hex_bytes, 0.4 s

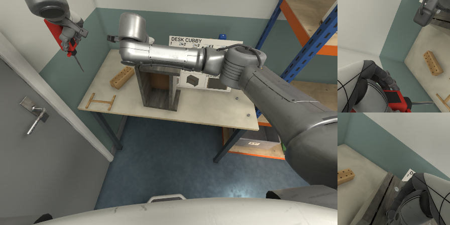R -102 457 582, 0 100 0, 22 0 98, 0, tips 19 44 123, 20 59 124, 7 47 80, -11 43 71. L -347 322 508, -53 85 4, -13 -3 -99, 36, tips 14 -24 134, 26 -76 136, 7 -75 135, -10 -74 131. Base. Head -5 56. Camera 1573, 0 83 56, 100 0 0

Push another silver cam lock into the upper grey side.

7FA80785E800800800FFF8038407E98037DE7E68017FE7D68008067D8800800800800800800CDC800800800800800800800800800800800800800800800800800
